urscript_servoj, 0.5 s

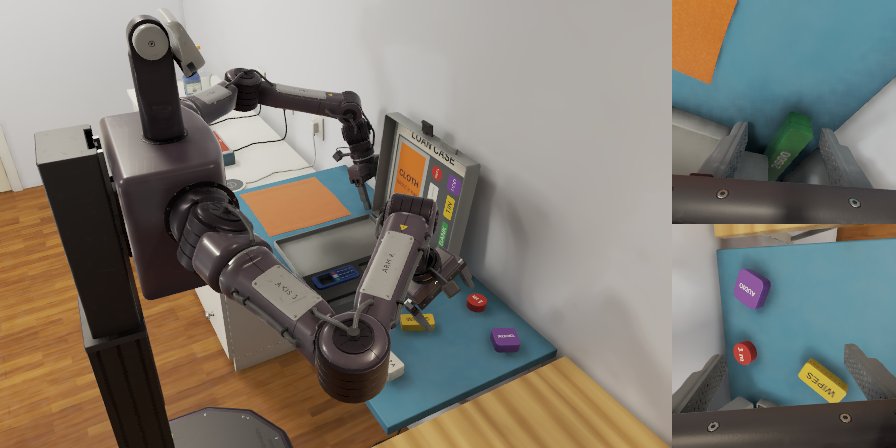R joints 66 73 -60 123 -78 -24 35, 498 -287 944, 50 0 -87, -86 -15 -49, 110. L joints 90 41 -106 63 -59 21 52, 635 260 849, 15 -33 -93, 90 43 0, 66. Torso joints 686. Base. Camera -62 -966 1700, 35 75 -55, 91 -42 0
servoj([1.1531, 1.2665, -1.0558, 2.1433, -1.3612, -0.4223, 0.6119]) # right
rq_move(0) # right
servoj([1.5769, 0.7190, -1.8439, 1.0997, -1.0377, 0.3620, 0.9156]) # left
rq_move(102) # left
set_torso([0.686])
set_base([0.000, 0.000, 0.0000])

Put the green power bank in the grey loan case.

servoj([1.5675, 0.7178, -1.8405, 1.1031, -1.0264, 0.3497, 0.9210]) # left
rq_move(192) # left
